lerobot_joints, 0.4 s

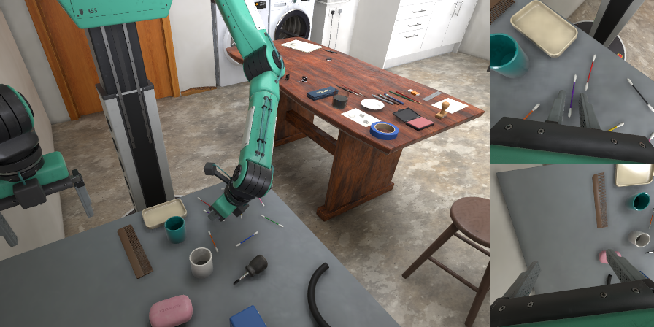R joints 18 25 -15 106 31 -115 22, 525 -293 242, 0 0 -100, 0 100 0, 110. L joints 33 12 -60 59 67 -87 60, 461 50 21, -51 -24 -83, -42 91 0, 22. Torso joints 872. Camera 1021 -206 650, -68 43 -60, 54 84 -1
{"right_j1.pos": 17.9, "right_j2.pos": 24.8, "right_j3.pos": -15.2, "right_j4.pos": 106.2, "right_j5.pos": 31.0, "right_j6.pos": -115.1, "right_j7.pos": 22.4, "right_grip.pos": 100, "left_j1.pos": 33.0, "left_j2.pos": 12.1, "left_j3.pos": -59.8, "left_j4.pos": 59.3, "left_j5.pos": 66.7, "left_j6.pos": -87.4, "left_j7.pos": 59.9, "left_grip.pos": 20, "t1.pos": 872.3}

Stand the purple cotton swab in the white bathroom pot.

{"right_j1.pos": 17.9, "right_j2.pos": 24.9, "right_j3.pos": -15.2, "right_j4.pos": 106.3, "right_j5.pos": 31.0, "right_j6.pos": -115.1, "right_j7.pos": 22.4, "right_grip.pos": 100, "left_j1.pos": 33.0, "left_j2.pos": 11.8, "left_j3.pos": -59.9, "left_j4.pos": 58.6, "left_j5.pos": 66.5, "left_j6.pos": -87.1, "left_j7.pos": 59.5, "left_grip.pos": 20, "t1.pos": 872.3}
